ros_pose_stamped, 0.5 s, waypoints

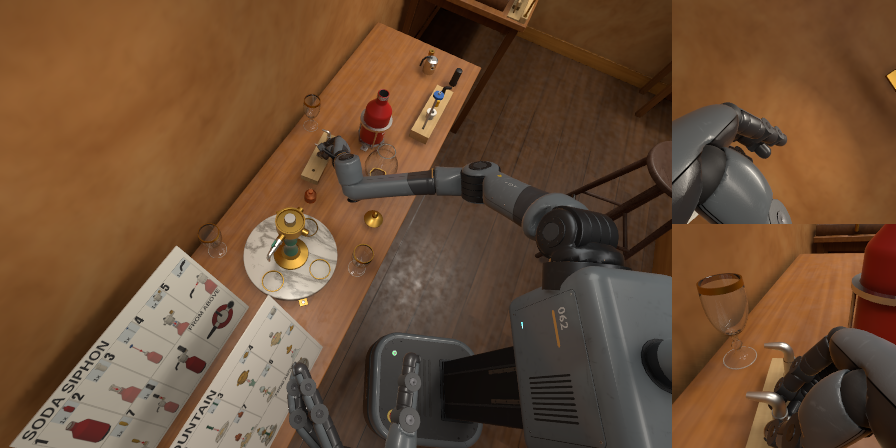R 555 -652 51, 59 -26 -77, -41 -91 0, 8, tips 17 34 123, 24 58 125, 6 58 124, -13 40 61. L 477 54 617, 20 -98 7, -98 -20 -2, 96, tips 17 13 122, 29 -106 123, 6 -107 125, -18 -107 121. Base. Camera 537 83 1012, -5 -44 -90, -99 -9 10
right_pose: {position: {x: 0.5546, y: -0.6520, z: 0.0511}, orientation: {x: 0.918, y: -0.199, z: 0.335, w: 0.072}}
right_gripper: {position: 0.0078}
right_thumb: {thumb_x: 0.0169, thumb_y: 0.0341, thumb_z: 0.1232}
right_index: {index_x: 0.0245, index_y: 0.0582, index_z: 0.1249}
right_middle: {middle_x: 0.0056, middle_y: 0.0585, middle_z: 0.1242}
right_ring: {ring_x: -0.0132, ring_y: 0.0403, ring_z: 0.0606}
left_pose: {position: {x: 0.4767, y: 0.0543, z: 0.6166}, orientation: {x: 0.525, y: -0.437, z: 0.569, w: 0.458}}
left_gripper: {position: 0.0960}
left_thumb: {thumb_x: 0.0169, thumb_y: 0.0126, thumb_z: 0.1220}
left_index: {index_x: 0.0291, index_y: -0.1060, index_z: 0.1235}
left_middle: {middle_x: 0.0056, middle_y: -0.1069, middle_z: 0.1246}
left_ring: {ring_x: -0.0180, ring_y: -0.1070, ring_z: 0.1210}
base: {forward: 0.0000, left: 0.0000, turn_left: 0.000}

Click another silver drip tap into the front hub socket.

right_pose: {position: {x: 0.5549, y: -0.6520, z: 0.0632}, orientation: {x: 0.918, y: -0.199, z: 0.335, w: 0.071}}
right_gripper: {position: 0.0000}
right_thumb: {thumb_x: 0.0177, thumb_y: 0.0404, thumb_z: 0.1211}
right_index: {index_x: 0.0245, index_y: 0.0532, index_z: 0.1229}
right_middle: {middle_x: 0.0056, middle_y: 0.0564, middle_z: 0.1231}
right_ring: {ring_x: -0.0133, ring_y: 0.0413, ring_z: 0.0576}
left_pose: {position: {x: 0.4766, y: 0.0543, z: 0.6166}, orientation: {x: 0.525, y: -0.437, z: 0.569, w: 0.458}}
